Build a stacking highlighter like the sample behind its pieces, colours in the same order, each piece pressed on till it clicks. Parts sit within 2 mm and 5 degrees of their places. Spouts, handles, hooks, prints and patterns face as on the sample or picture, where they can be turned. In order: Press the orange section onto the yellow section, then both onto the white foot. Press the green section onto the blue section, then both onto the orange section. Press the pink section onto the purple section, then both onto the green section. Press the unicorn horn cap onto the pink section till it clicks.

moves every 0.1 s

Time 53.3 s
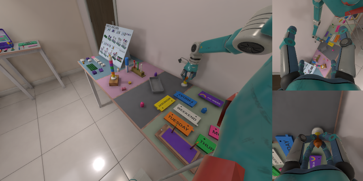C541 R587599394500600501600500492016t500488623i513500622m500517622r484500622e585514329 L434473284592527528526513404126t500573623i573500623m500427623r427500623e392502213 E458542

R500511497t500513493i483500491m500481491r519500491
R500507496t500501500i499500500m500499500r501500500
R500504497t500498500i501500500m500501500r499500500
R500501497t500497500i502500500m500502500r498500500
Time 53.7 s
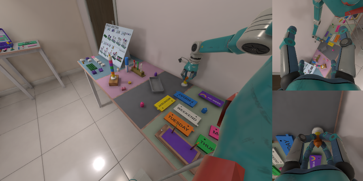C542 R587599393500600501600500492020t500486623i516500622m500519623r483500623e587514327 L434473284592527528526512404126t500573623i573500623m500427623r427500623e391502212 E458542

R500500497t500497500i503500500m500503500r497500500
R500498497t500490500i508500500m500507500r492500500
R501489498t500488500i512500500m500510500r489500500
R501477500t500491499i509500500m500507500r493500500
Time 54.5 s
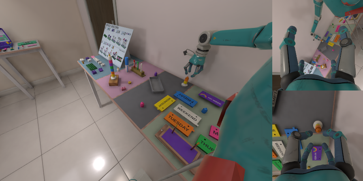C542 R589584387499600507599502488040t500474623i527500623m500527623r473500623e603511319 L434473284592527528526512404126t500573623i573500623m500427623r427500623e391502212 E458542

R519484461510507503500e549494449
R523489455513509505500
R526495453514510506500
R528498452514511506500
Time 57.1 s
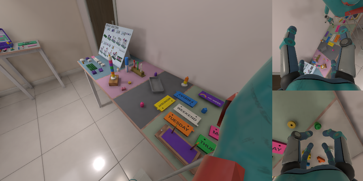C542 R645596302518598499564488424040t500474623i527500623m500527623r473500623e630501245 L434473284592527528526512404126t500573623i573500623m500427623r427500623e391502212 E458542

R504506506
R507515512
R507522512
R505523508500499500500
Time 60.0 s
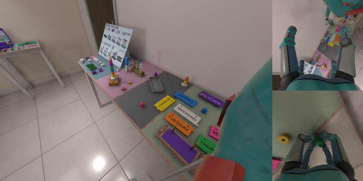C542 R648608307517598499564488425017t500487622i516500623m500517623r486500622e627509253 L434473284592527528526512404126t500573623i573500623m500427623r427500623e391502212 E458542

R494472505500500499500
R488467510499500497500e507487496
R479467517499500496500e505492501
R469471522499500496500
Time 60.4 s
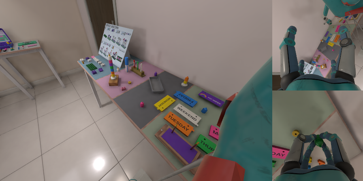C542 R643594311521598498564485425017t500487622i516500623m500517623r486500622e630503252 L434473284592527528526512404126t500573623i573500623m500427623r427500623e391502212 E458542

R462478522499501496500
R458484521499501497500
R455491518500500499500
R454497515500500502500
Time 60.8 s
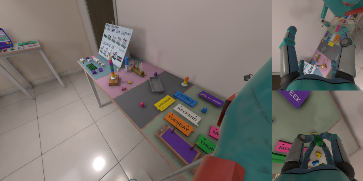C542 R625587320525597497563481424017t500487622i516500623m500517623r486500622e630506259 L434473284592527528526512404126t500573623i573500623m500427623r427500623e391502212 E458542

R453501512500500505500i473501483m500473484r519501489e489520513
R454505509501500507500e486522510
R457508506501500507500i472501483r519501489
R462510503501500507500i473501483r519501489
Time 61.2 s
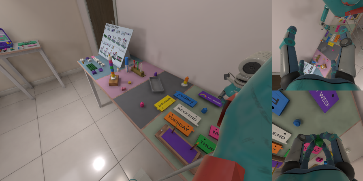C542 R604590325517599498564488424017t500487622i516500623m500517623r486500622e625514264 L434473284592527528526512404126t500573623i573500623m500427623r427500623e391502212 E458542

R469511501501500506500i473501483r519501489
R475511500500500504500i473501483r519501489
R483509499500500502500i473501483r519502489
R490507499i473502483r519502489
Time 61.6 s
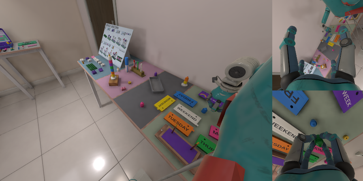C542 R593595325511599499565492424017t500487622i516500623m500517623r486500622e621520265 L434473284592527528526512404126t500573623i573500623m500427623r427500623e391502212 E458542

R495504499i472502483r519502489
R498501499i472502483r519502489
Ri472502483r519502489
Ri473502483r519502489
Ri472502482r519502489
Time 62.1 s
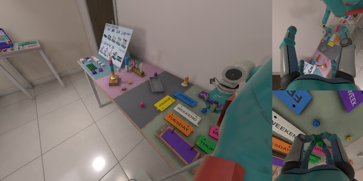C542 R591596325511599499565492424017t500487622i516500623m500517623r486500622e620521266 L434473284592527528526512404126t500573623i573500623m500427623r427500623e391502212 E458542

Ri472502482r519502489
R501499501i472502482r519502489
R501501508501500499500i472502482m501473483r519502489
R500503514503500497500i472502482m501473483r519502489
R500506516503500496500i472502482m501473483r518502489
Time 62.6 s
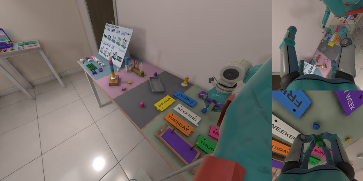C542 R592597328513599501565492424017t500487622i516500623m500517623r486500622e619522268 L434473284592527528526512404126t500573623i573500623m500427623r427500623e391502212 E458542

R500507516503500497500i472502482m501473483r518503489
R500509510502500498500i472502482m501473483r518503489
R501510504i472503482m501473483r518503489
R500508501i472503482m501473483r518503489
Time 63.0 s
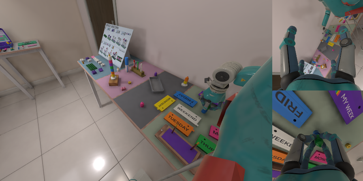C542 R592601333516599504564492424017t500487622i516500623m500517623r486500622e616524272 L434473284592527528526512404126t500573623i573500623m500427623r427500623e391502212 E458542

R500506500i472503482m501473483r518503490
R500505500i472503482m501473483r518503490
R501504499i472503482m501473483r518503490
R500503499i472503482m501473483r518503490
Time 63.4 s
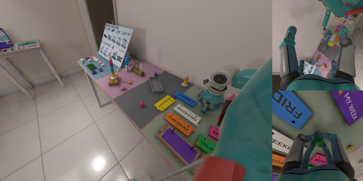C542 R592604333516599504564492424017t500487622i516500623m500517623r486500622e615525272 L434473284592527528526512404126t500573623i573500623m500427623r427500623e391502212 E458542

R500505499t500517490i471503481m501471482r520503489
R501507499t500519488i468503477m501469479r522503486
R501508499t500521486i466503474m501466476r525503484
R501511499t500522485i464503472m501465474r526503482e494506498
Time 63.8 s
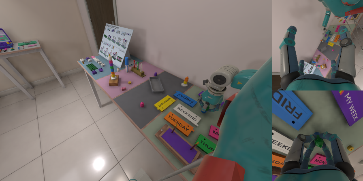C542 R592604334516599504564492424016t500488622i516500623m500517622r487500621e615526273 L434473284592527528526512404126t500573623i573500623m500427623r427500623e392502212 E458542

R501512499i466500475m500467477r528500479
hold
R502511499
hold
hold
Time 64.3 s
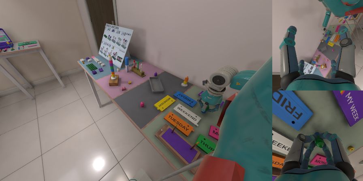C541 R592605334517599504564492424016t500488621i516500623m500517622r487500621e615526272 L434473284592527528526512404126t500573623i573500623m500427623r427500623e392502213 E458542

hold
hold
R502505499
R501499499
R501490499500499500500
